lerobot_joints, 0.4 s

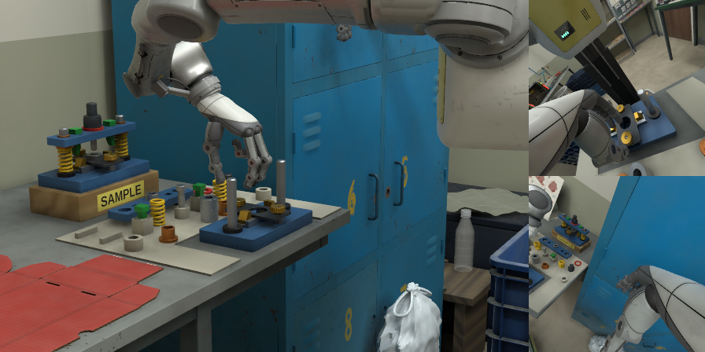R joints -30 74 70 131 -89 103 -141, 288 -456 312, -10 12 -99, 94 -31 -14, 104, tips 9 -10 133, 25 112 135, 7 113 135, -11 113 131. L joints 95 9 -106 60 -41 87 46, 479 -113 86, 0 1 -100, 98 -17 0, 41, tips 14 -22 134, 25 -79 136, 7 -79 135, -11 -43 72. Torso joints 707. Camera 89 1317 466, 22 -94 -25, -97 -23 -1
{"right_j1.pos": -29.8, "right_j2.pos": 73.8, "right_j3.pos": 69.6, "right_j4.pos": 131.2, "right_j5.pos": -88.9, "right_j6.pos": 103.3, "right_j7.pos": -140.6, "right_grip.pos": 100, "right_thumb_x.pos": 8.8, "right_thumb_y.pos": -10.0, "right_thumb_z.pos": 133.1, "right_index_x.pos": 24.9, "right_index_y.pos": 112.3, "right_index_z.pos": 134.9, "right_middle_x.pos": 6.5, "right_middle_y.pos": 112.7, "right_middle_z.pos": 135.3, "right_ring_x.pos": -11.4, "right_ring_y.pos": 113.1, "right_ring_z.pos": 131.3, "left_j1.pos": 94.7, "left_j2.pos": 9.0, "left_j3.pos": -106.3, "left_j4.pos": 60.2, "left_j5.pos": -40.8, "left_j6.pos": 86.8, "left_j7.pos": 45.7, "left_grip.pos": 40, "left_thumb_x.pos": 13.9, "left_thumb_y.pos": -22.1, "left_thumb_z.pos": 133.9, "left_index_x.pos": 25.4, "left_index_y.pos": -79.4, "left_index_z.pos": 135.7, "left_middle_x.pos": 6.9, "left_middle_y.pos": -79.3, "left_middle_z.pos": 135.1, "left_ring_x.pos": -10.7, "left_ring_y.pos": -43.1, "left_ring_z.pos": 71.6, "t1.pos": 706.6}

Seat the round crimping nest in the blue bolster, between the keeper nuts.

{"right_j1.pos": -29.8, "right_j2.pos": 73.9, "right_j3.pos": 69.7, "right_j4.pos": 131.1, "right_j5.pos": -88.8, "right_j6.pos": 103.4, "right_j7.pos": -140.6, "right_grip.pos": 100, "right_thumb_x.pos": 8.8, "right_thumb_y.pos": -9.9, "right_thumb_z.pos": 133.1, "right_index_x.pos": 24.9, "right_index_y.pos": 112.2, "right_index_z.pos": 134.9, "right_middle_x.pos": 6.5, "right_middle_y.pos": 112.7, "right_middle_z.pos": 135.4, "right_ring_x.pos": -11.4, "right_ring_y.pos": 113.1, "right_ring_z.pos": 131.4, "left_j1.pos": 91.8, "left_j2.pos": 18.8, "left_j3.pos": -105.7, "left_j4.pos": 68.4, "left_j5.pos": -32.5, "left_j6.pos": 63.4, "left_j7.pos": 75.6, "left_grip.pos": 40, "left_thumb_x.pos": 13.5, "left_thumb_y.pos": -21.9, "left_thumb_z.pos": 133.9, "left_index_x.pos": 25.4, "left_index_y.pos": -79.5, "left_index_z.pos": 135.7, "left_middle_x.pos": 6.9, "left_middle_y.pos": -79.4, "left_middle_z.pos": 135.0, "left_ring_x.pos": -10.7, "left_ring_y.pos": -43.1, "left_ring_z.pos": 71.2, "t1.pos": 705.5}
